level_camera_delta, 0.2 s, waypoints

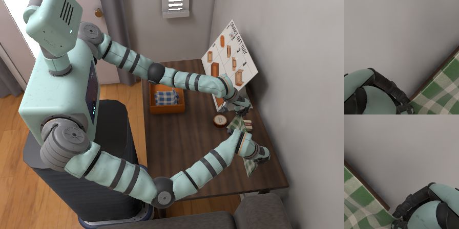R 308 875 448, 3 100 0, 99 -3 12, 0, tips 12 38 102, 18 48 104, 3 46 104. L 282 875 669, 4 100 0, -99 4 -11, 0, tips 16 -38 103, 17 -49 105, 3 -43 103. Base. Camera 1063, -1 79 61, 100 1 0

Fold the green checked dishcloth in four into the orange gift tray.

R481505505500500498500t504522487i498482491m500492496 L480505505500499498501t501475485i500521490m501505498 B500500500
